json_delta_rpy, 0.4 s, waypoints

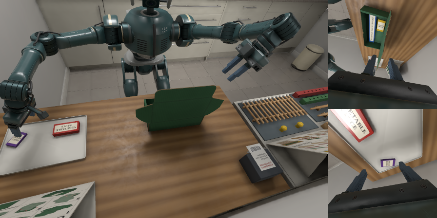R 470 -612 115, -9 -34 -93, 96 -27 0, 91. L 570 183 354, -4 -54 -84, 100 -5 -2, 35. Base. Camera 957 -220 712, -59 25 -77, 27 96 10

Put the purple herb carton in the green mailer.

{"right": {"position": {"x": 1.9, "y": -62.8, "z": -0.9}, "rotation": {"roll": -0.8, "pitch": -0.6, "yaw": -10.4}}, "left": {"position": {"x": 0.1, "y": 0.1, "z": -0.1}}}
